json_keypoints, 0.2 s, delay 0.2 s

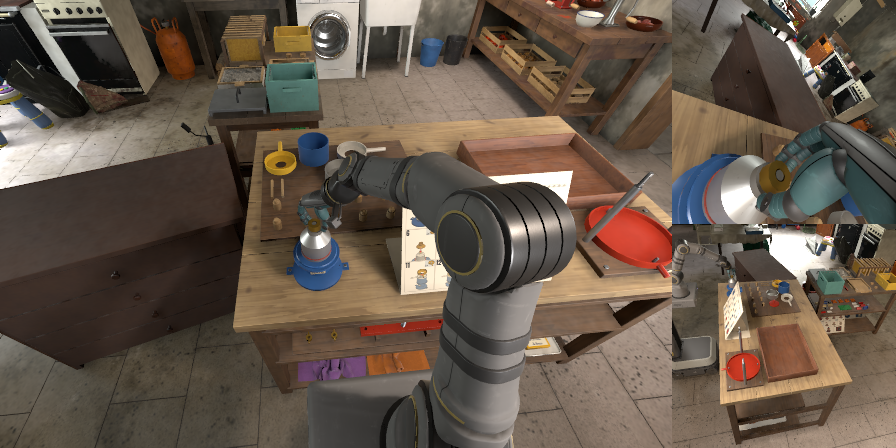R 497 152 196, 1 -2 -100, 62 79 -1, 35, tips 13 15 105, 17 63 106, 3 63 105. Base. Head -6 49. Camera 17 151 741, 66 -7 -75, -10 -99 0
{"arm": {"points": [496.8, 154.3, 315.8, 480.4, 130.1, 196.2, 514.5, 173.5, 195.5], "thumb": [12.8, 15.2, 104.6], "index": [17.4, 63.1, 105.7], "middle": [3.5, 63.0, 105.4]}, "base": [0.0, 0.0, 0.000], "head": [-0.101, 0.852]}

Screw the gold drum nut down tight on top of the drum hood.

{"arm": {"points": [497.8, 152.8, 317.5, 505.7, 126.1, 197.5, 491.0, 179.6, 197.5], "thumb": [12.6, 15.1, 104.6], "middle": [3.5, 62.7, 105.3]}, "base": [0.0, 0.2, 0.000]}
